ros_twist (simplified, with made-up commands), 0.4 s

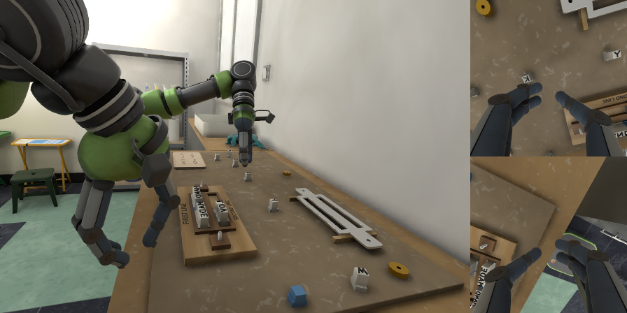R 405 -289 899, 0 0 -100, -86 -51 -1, 21, tips 0 -20 145, 12 18 147, -12 19 147. L 654 59 897, 11 -4 -99, -35 -94 0, 20, tips 0 19 145, 12 -18 147, -12 -18 147. Base. Camera 446 -552 1080, 27 93 -27, 96 -26 7

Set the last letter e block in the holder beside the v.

right_twist: {linear: {x: 0.000, y: 0.001, z: 0.000}, angular: {x: 0.00, y: 0.00, z: 0.00}}
right_gripper: {position: 0.021}
right_thumb: {thumb_x: 0.000, thumb_y: 0.000, thumb_z: 0.000}
right_index: {index_x: 0.000, index_y: 0.000, index_z: 0.000}
right_middle: {middle_x: 0.000, middle_y: 0.000, middle_z: 0.000}
left_twist: {linear: {x: 0.054, y: 0.262, z: -0.007}, angular: {x: 0.03, y: -0.01, z: 0.37}}
left_gripper: {position: 0.020}
left_thumb: {thumb_x: 0.000, thumb_y: 0.000, thumb_z: 0.000}
left_index: {index_x: 0.000, index_y: 0.000, index_z: 0.000}
left_middle: {middle_x: 0.000, middle_y: 0.000, middle_z: 0.000}
cmd_vel: {linear: {x: 0.000, y: 0.000}, angular: {z: 0.000}}
